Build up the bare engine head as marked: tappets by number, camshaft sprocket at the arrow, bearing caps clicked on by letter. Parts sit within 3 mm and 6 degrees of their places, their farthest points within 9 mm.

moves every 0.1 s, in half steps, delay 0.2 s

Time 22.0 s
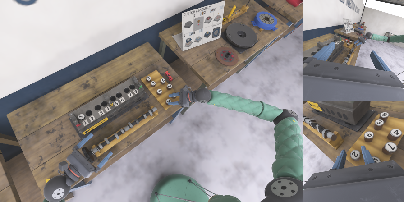C566 R545732349419558510513500599047e711705311 L458680271563507577578497437110e422716109

hold
R497498499 L500496496
hold
L503496497
R501496497
L501496497
R501498497
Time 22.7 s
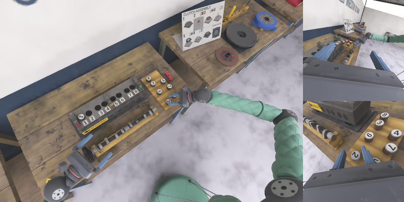C566 R544733349419558510513500599047e710706311 L458680271563507577578497437110e422716109

R500504500
R500514500
R499522498e492510501
R501526497
R502520499
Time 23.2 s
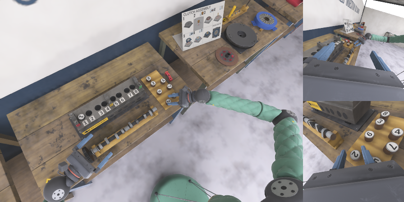C566 R544735349419558510513500599047e710707311 L458680271563507577578497437110e422716109

R502512499
hold
hold
R499498498500500500479
hold
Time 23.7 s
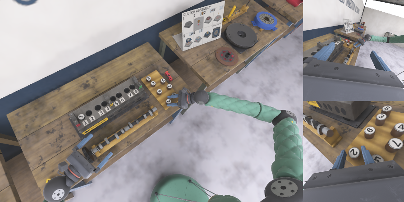C566 R544739349419558510513500599047e710707310 L458680271563507577578497437110e422716109

hold
hold
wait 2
R501486497
R499474496
R480452493
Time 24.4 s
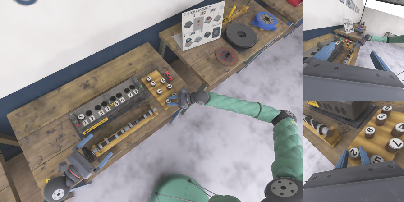C566 R544739349419558510513500599034e710708310 L458680271563507577578497437110e422716109

R459436488
R435428483500498500500
R418430477500496500500
R405436473500496500500
R401442473501496502500
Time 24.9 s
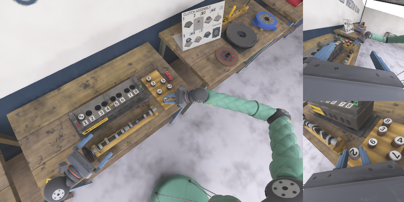C566 R536727347419558510512501599034e702710314 L458680271563507577578497437110e422716109

R398448472503494501500
R398452472
R398454472500496500500
R396458471500494500500
R394460471501494502500e374510524
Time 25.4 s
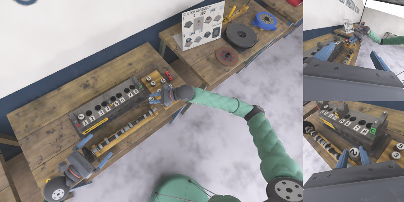C566 R510714341419559507508500600034e673721323 L458680271563507577578497437110e422716109

R396464472501496502500
R396466472500496500500
R396470472500496500500
R395472473501496502500
R396476471501494502500
